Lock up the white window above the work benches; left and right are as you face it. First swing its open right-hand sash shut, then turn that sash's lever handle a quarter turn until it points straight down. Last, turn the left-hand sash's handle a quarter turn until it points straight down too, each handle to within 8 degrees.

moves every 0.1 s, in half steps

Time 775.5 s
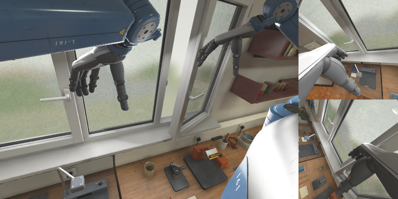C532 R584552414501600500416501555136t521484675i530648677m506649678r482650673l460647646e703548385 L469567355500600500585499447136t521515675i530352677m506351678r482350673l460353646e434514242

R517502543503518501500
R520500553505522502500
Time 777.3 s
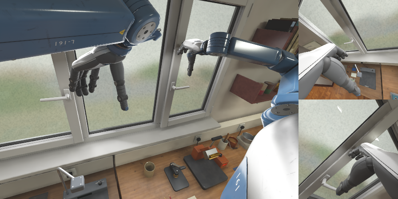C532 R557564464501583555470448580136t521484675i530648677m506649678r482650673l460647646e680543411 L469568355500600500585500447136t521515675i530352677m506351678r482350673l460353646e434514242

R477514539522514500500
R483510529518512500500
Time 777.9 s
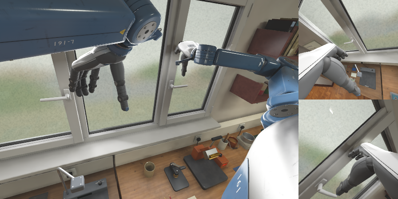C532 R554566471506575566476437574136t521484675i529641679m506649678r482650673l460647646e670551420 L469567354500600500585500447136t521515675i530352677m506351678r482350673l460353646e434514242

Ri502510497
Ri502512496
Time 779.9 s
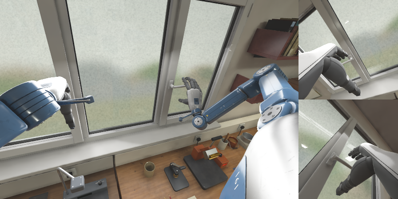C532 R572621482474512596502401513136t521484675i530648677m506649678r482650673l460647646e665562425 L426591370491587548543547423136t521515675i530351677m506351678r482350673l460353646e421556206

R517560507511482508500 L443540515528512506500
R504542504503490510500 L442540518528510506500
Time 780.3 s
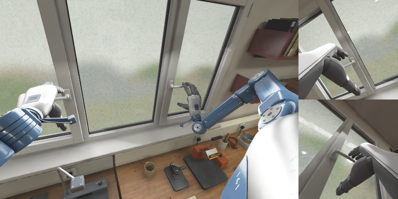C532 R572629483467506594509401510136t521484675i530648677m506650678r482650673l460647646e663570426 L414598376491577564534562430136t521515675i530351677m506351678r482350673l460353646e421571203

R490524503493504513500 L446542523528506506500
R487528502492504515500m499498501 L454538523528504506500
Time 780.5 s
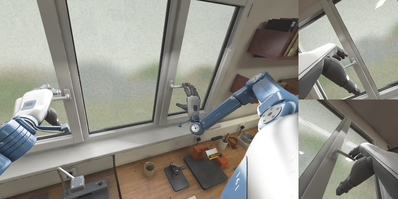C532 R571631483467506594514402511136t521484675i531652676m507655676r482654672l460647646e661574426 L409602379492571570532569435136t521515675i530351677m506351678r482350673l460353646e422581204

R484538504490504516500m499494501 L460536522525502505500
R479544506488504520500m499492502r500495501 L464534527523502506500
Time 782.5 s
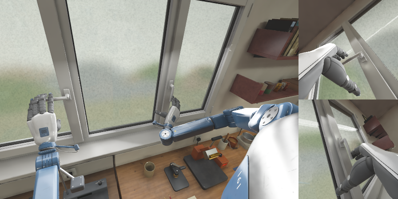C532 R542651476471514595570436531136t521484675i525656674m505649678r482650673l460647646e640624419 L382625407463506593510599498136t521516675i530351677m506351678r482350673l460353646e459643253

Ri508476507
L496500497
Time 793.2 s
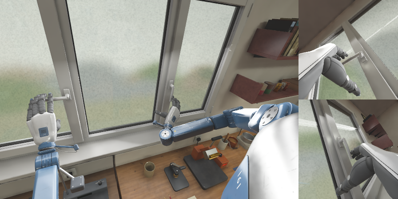C532 R542651476471514595572438531136t521484675i531656674m505649678r482650673l460647646e640624418 L382625407463506593511599497136t521516675i530351677m506351678r482350673l460353646e458643253

R510490502e528496493 L494516492499500489500e500496504
R527490495e541492488 L495524494497500486500e497496504
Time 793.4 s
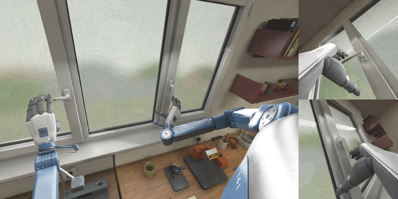C532 R544651476471514595571437531136t521484675i534650676m505649678r482650673l460647646e642625417 L381627407463508593514599497136t521516675i530351677m506351678r482350673l460353646e459643253

R539488480i507481505e548490485 L496524497495500487500e499496503
R538492447i506486503e550512470 L501526502495500487500
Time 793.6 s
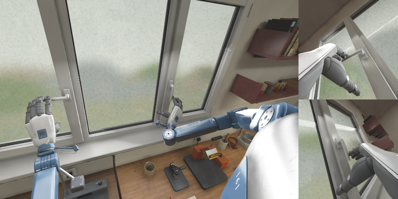C532 R547650475470515594570436532136t521484675i538640680m505649678r482650673l460647646e647624416 L380629406464511593519598496136t521516675i530350677m506347677r482350673l460353646e458643252

R536496417e548540449 L507532505495502482500
R532498408i500495501e543554438 L514542511494502479500m499508502
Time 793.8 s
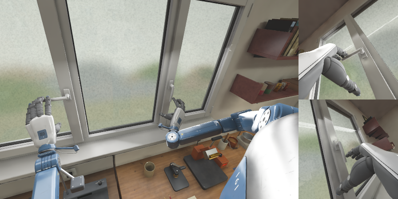C532 R550650467470516594568434533135t521484675i541632681m505649678r482650673l460647646e652627411 L380631406465513593523597495136t521516675i531347675m507344676r482348672l460353646e459644251

R526498418i492510498e535556435 L517546516492502475500i499505502m499510502
R516498438i490516496e527552442 L521548519489504474500i499507503m499511503r501502501
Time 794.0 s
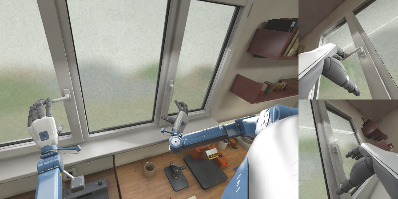C532 R553650458471516594567433532136t521484675i538634681m505649678r482650673l460647646e656631405 L382634407466516593530595494136t521515675i530346675m506344676r482349672l460353646e462646252

R510500457504500498500i492514496e517544449 L524548521489504474500i499509503m499512502r501502501
R505498479e507526470 L530548519490504476500i500511504m500511502
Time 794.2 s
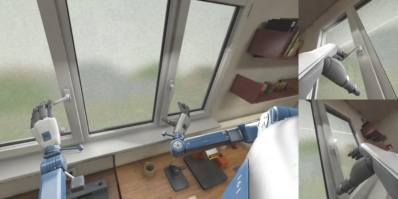C532 R554650454471516594567433532136t521484675i532646678m505649678r482650673l460647646e659636399 L384638409469521593537592492136t521515675i529344674m505348678r483350673l460353646e464648252

R502498490i498503499 L536544513490506476500i500513505m500510502
L542538508490506476500i501516506m501507501
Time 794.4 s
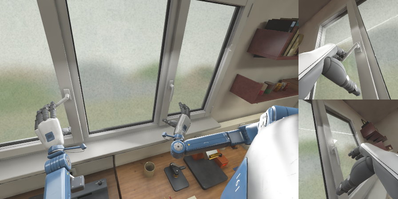C532 R554650453471515594567432531136t521484675i530648677m505649678r482650673l460647646e659637398 L387642410472525593545589490136t521516675i528343674m505354679r483351673l460353646e467650252

R497496495 L543534505490506476500i502517506r500499499
R498496496500500500500 L549532509489506479500i502519506m500501499
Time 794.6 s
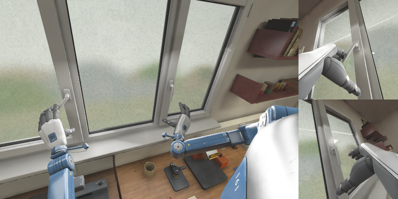C532 R554650453471515594567432531136t521484675i530649677m505649678r482650673l460647646e659637398 L390644410475527593550586488136t521516675i528345674m505357679r483351673l460353646e470654252

L553528511490506480500i502518506m500496499
L558522518492508479500i502516505m500494499
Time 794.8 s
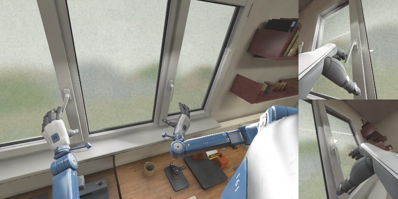C532 R554650453471515594567432531136t521484675i530649677m505649678r482650673l460647646e659637398 L395647411480532593557580484136t521516675i528353677m505356678r483350672l460353646e475657252

L561516519492508479500m500495500
L557506516493508481500i503510503m500497500
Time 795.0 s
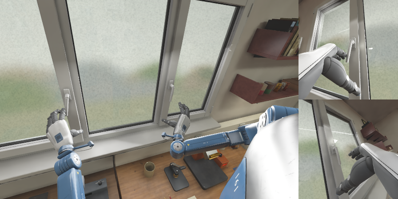C532 R553650453471515594567432531136t521484675i530649677m505649678r482650673l460647646e659637398 L400649412485535592563575482136t521516675i528354678m506352678r483350672l460353646e481660254

L555502515493508486500i504510503
L538498510i504510503e513502512
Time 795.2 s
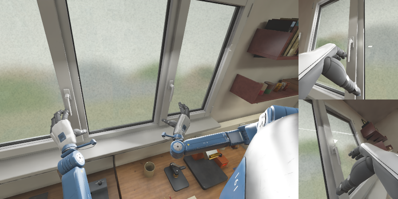C532 R554650453471515594567432531136t521484675i530649677m505649678r482650673l460647646e659637398 L404649413489537592568571480136t521516675i527353677m505351678r483350672l460353646e487662256

L523498506497504499500i505510503e489494501
L504496500e466486490
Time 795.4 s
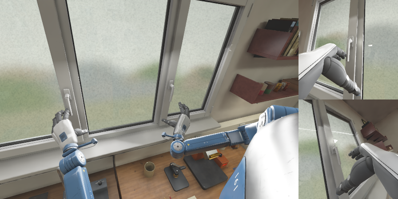C532 R553650453471515594567432531136t521484675i530649677m505649678r482650673l460647646e659637398 L405650413490538592569569479136t521516675i527350676m505351678r483350672l460353646e489663257

L489496492i507513504
R504498496 L480494474
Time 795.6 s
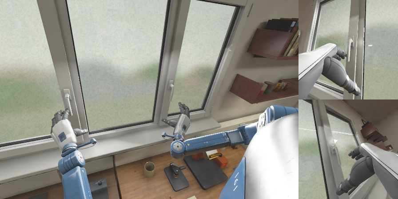C532 R554650453471515594567432531136t521484675i530649677m505649678r482650673l460647646e659637398 L404649413490538592569569479136t521516675i530354678m505351678r483350672l460353646e487662256

L478494453500504504500i504509503
L496498426502504504500
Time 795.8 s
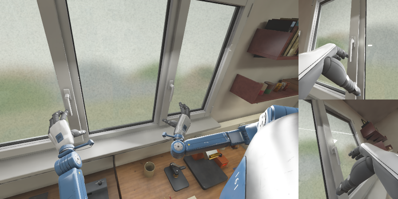C532 R554650453471515594567433531136t521484675i530649677m505649678r482650673l460647646e660637397 L402649411490538592568570478136t521516675i533360679m505351678r483350672l460353646e483662252

R499496494 L516498407504504503500i500499500
R498494492 L530502404i497491498
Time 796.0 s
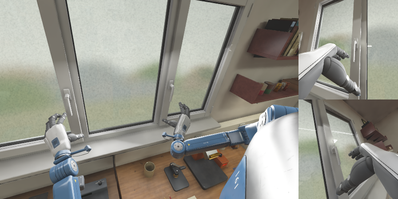C532 R554650453471515594567433532136t521484675i530649677m505649678r482650673l460647646e659637397 L403649401491537592567571478136t521516675i534362680m505351678r483350672l460353646e482664243

L532498417504502500500i496490497
L530498440
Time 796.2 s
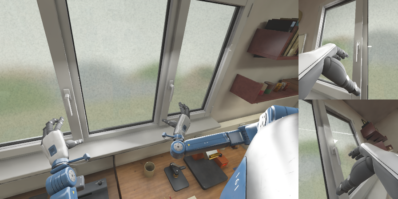C532 R554650452471515594567432531136t521484675i530649677m505649678r482650673l460647646e659637397 L405649392491536593567571479136t521516675i531355678m505351678r483350672l460353646e485667235

R503500501 L525500461i499496499
L514498479
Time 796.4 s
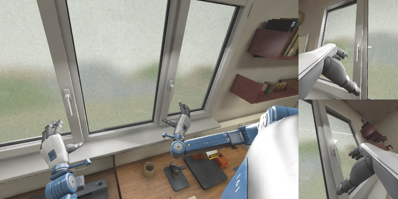C532 R554650453471515594567432531136t521484675i530649677m505649678r482650673l460647646e659637397 L407649387491536593567571479136t521516675i530352677m505351678r483350672l460353646e487669231

hold
hold
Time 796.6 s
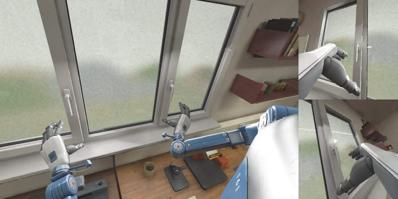C532 R554650453471515594567432531136t521484675i530649677m505649678r482650673l460647646e659637397 L408650387491536593567571479136t521516675i530354678m505351678r483350672l460353646e488669230

hold
hold
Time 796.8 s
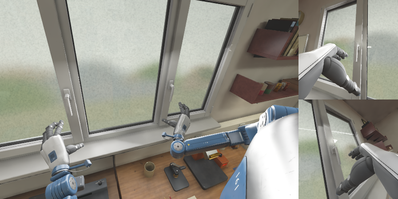C532 R554650453471515594567432531136t521484675i530649677m505649678r482650673l460647646e659637398 L408650387492536593567571479136t521516675i530354678m505351678r483350672l460353646e487669229

hold
hold
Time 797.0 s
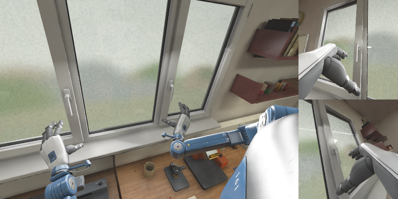C532 R554650453471515594567432531136t521484675i530649677m505649678r482650673l460647646e659637397 L408650387492536593567571479136t521516675i530354678m505351678r483350672l460353646e487669229

R504496494 L504496496
R505494493 L506494495
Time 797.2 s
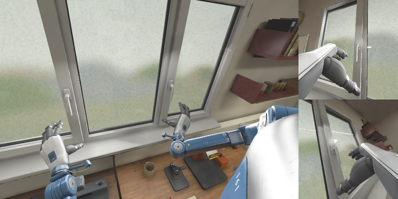C532 R554650453471515594567432531136t521484675i530649677m505649678r482650673l460647646e659637397 L408649387492536593567571479136t521516675i530354678m505351678r483350672l460353646e487669229

hold
R502496495 L503496496
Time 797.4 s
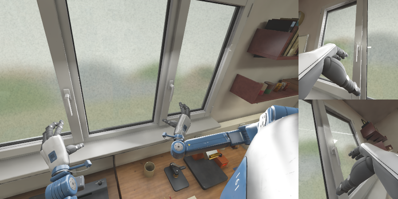C532 R554650453471515594567432531136t521484675i530649677m505649678r482650673l460647646e660637397 L409649387492536593567571479136t521516675i530354678m505351678r483350672l460353646e488669229

hold
hold
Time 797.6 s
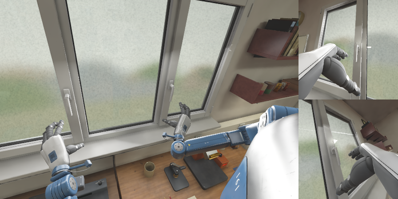C532 R554650452471515594567432531136t521484675i530649677m505649678r482650673l460647646e659637397 L409649387492536593567571479136t521516675i530354678m505351678r483350672l460353646e488669229

hold
hold
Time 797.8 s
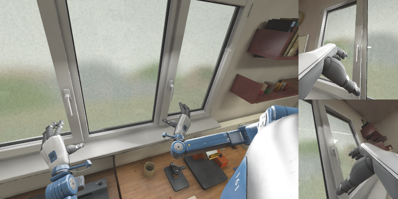C532 R554650452471515594567432531136t521484675i530649677m505649678r482650673l460647646e659637397 L409649387492536593567571479136t521516675i530354678m505351678r483350672l460353646e488669229

hold
hold
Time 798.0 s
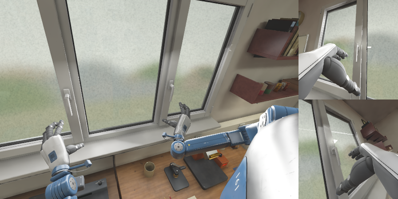C532 R554650452471515594567432531136t521484675i530649677m505649678r482650673l460647646e659637397 L409649387492536593567571479136t521516675i530354678m505351678r483350672l460353646e488669229

hold
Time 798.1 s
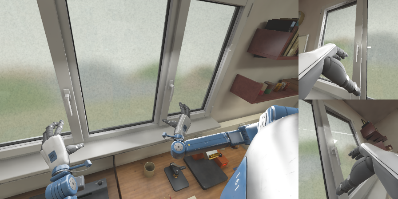C532 R554650452471515594567432531136t521484675i530649677m505649678r482650673l460647646e659637397 L409649387492536593567571479136t521516675i530354678m505351678r483350672l460353646e488669229

hold
hold
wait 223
done
